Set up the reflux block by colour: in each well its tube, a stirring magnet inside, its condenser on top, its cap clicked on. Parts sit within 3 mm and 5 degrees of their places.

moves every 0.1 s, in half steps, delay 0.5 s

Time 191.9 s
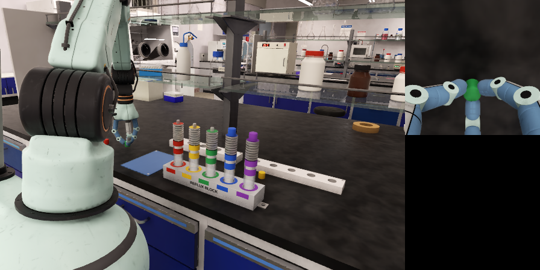C518 R429587498500600500457500590014t500484645i513508645m488507645e443463436

R570446438
R574452435
R577458432
R578464430
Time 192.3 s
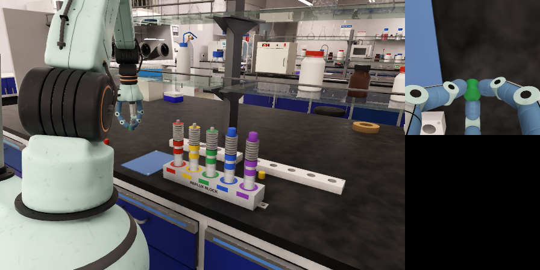C518 R436568491500600501457499590014t500484645i513508645m488507645e447451423

R578468430t500516492i480487487m519487487
R580472431
R580474431
R580476431
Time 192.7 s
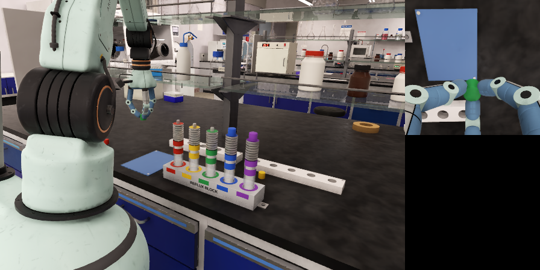C518 R451555477499600501457499590014t500484645i513508645m488507645e453441406

R580478431
R580480429i482488488m519489488
R580482429
R582484430499500497500
